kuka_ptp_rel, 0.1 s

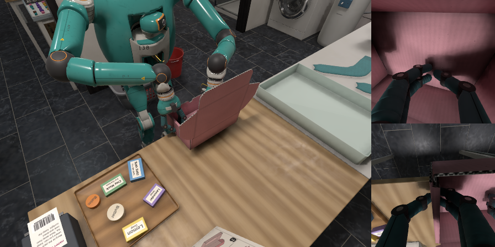R joints 81 48 -74 98 65 -74 -22, 525 -115 835, 26 3 -97, -5 100 2, 4, tips 0 -8 144, 12 14 147, -12 14 147. L joints 61 27 -40 86 48 -84 -34, 555 41 821, 26 -24 -94, -4 97 -26, 2, tips 0 9 144, 12 -10 147, -12 -10 147. Torso joints 465. Base. Camera 1008 -362 1480, -56 34 -75, 54 84 -2

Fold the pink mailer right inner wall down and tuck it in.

R: PTP_REL {A1 -0.03, A2 0.06, A3 0.01, A4 0.03, A5 0.01, A6 0.04, A7 -0.03}
R: SET_thumb({thumb_x 0.0, thumb_y -3.0, thumb_z 1.6})
R: SET_index({index_x 0.0, index_y -2.2, index_z 0.2})
R: SET_middle({middle_x 0.0, middle_y -4.2, middle_z -0.9})
L: GRIP(22.5)
